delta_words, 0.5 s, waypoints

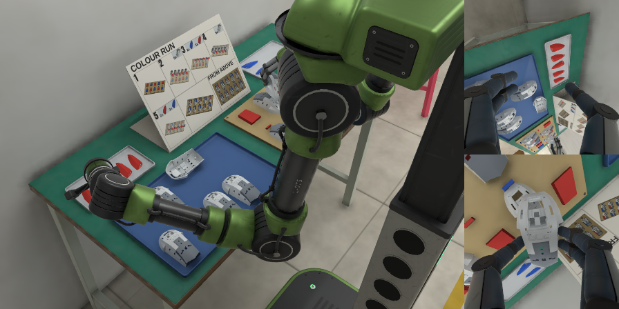R 142 952 1318, -43 90 5, -86 -39 -33, 49, tips 0 -33 145, 12 33 147, -12 32 146. L -310 868 754, -17 87 47, -46 -49 74, 75, tips 0 47 145, 12 -46 147, -12 -46 146. Base. Camera 1050, 0 70 71, 100 0 0

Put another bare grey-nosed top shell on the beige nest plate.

R right 49 down 27 away 61 tipaway 3 ccw 28 tipright 26 close 16t500512498i500490498m500491498 L right 0 open 1t500500500i500499500m500500500 B500500500
